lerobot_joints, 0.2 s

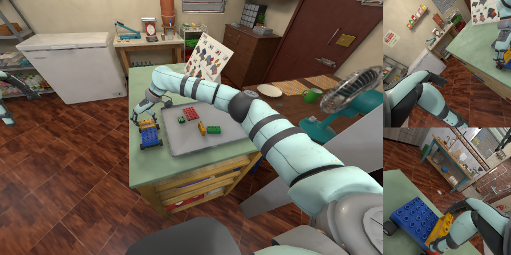R joints 87 27 -65 62 129 -76 -25, 557 42 83, -1 1 -100, -3 100 1, 57, tips 12 1 105, 17 71 105, 3 71 105. L joints 76 84 -33 118 117 -110 87, 473 280 278, 0 0 -100, -100 0 0, 81, tips 13 10 103, 18 -89 104, 3 -89 105. Torso joints 238. Base. Head -17 41. Camera 140 -23 482, 63 -22 -74, -28 -96 4
{"right_j1.pos": 87.3, "right_j2.pos": 27.3, "right_j3.pos": -65.4, "right_j4.pos": 62.0, "right_j5.pos": 128.9, "right_j6.pos": -76.0, "right_j7.pos": -24.9, "right_grip.pos": 71, "right_thumb_x.pos": 12.3, "right_thumb_y.pos": 1.2, "right_thumb_z.pos": 104.9, "right_index_x.pos": 17.1, "right_index_y.pos": 70.7, "right_index_z.pos": 105.2, "right_middle_x.pos": 3.3, "right_middle_y.pos": 71.4, "right_middle_z.pos": 104.9, "left_j1.pos": 75.7, "left_j2.pos": 84.1, "left_j3.pos": -33.4, "left_j4.pos": 117.5, "left_j5.pos": 116.6, "left_j6.pos": -109.8, "left_j7.pos": 86.9, "left_grip.pos": 100, "left_thumb_x.pos": 12.7, "left_thumb_y.pos": 10.3, "left_thumb_z.pos": 103.3, "left_index_x.pos": 17.8, "left_index_y.pos": -89.0, "left_index_z.pos": 104.3, "left_middle_x.pos": 3.4, "left_middle_y.pos": -89.5, "left_middle_z.pos": 105.3, "t1.pos": 238.0, "forward.pos": 0.0, "left.pos": 0.0, "turn_left.pos": 0.0, "pan.pos": -16.6, "tilt.pos": 40.7}

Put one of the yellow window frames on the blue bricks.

{"right_j1.pos": 86.7, "right_j2.pos": 26.9, "right_j3.pos": -65.5, "right_j4.pos": 61.4, "right_j5.pos": 128.7, "right_j6.pos": -75.8, "right_j7.pos": -25.6, "right_grip.pos": 53, "right_thumb_x.pos": 15.4, "right_thumb_y.pos": 39.6, "right_thumb_z.pos": 98.9, "right_index_x.pos": 16.8, "right_index_y.pos": 46.5, "right_index_z.pos": 100.6, "right_middle_x.pos": 3.5, "right_middle_y.pos": 59.9, "right_middle_z.pos": 103.3, "left_j1.pos": 75.8, "left_j2.pos": 83.9, "left_j3.pos": -33.4, "left_j4.pos": 117.2, "left_j5.pos": 116.6, "left_j6.pos": -109.9, "left_j7.pos": 86.8, "left_grip.pos": 100, "left_thumb_x.pos": 12.7, "left_thumb_y.pos": 10.3, "left_thumb_z.pos": 103.3, "left_index_x.pos": 17.8, "left_index_y.pos": -89.0, "left_index_z.pos": 104.3, "left_middle_x.pos": 3.4, "left_middle_y.pos": -89.5, "left_middle_z.pos": 105.3, "t1.pos": 237.4, "forward.pos": 0.0, "left.pos": 0.0, "turn_left.pos": 0.0, "pan.pos": -16.5, "tilt.pos": 40.7}
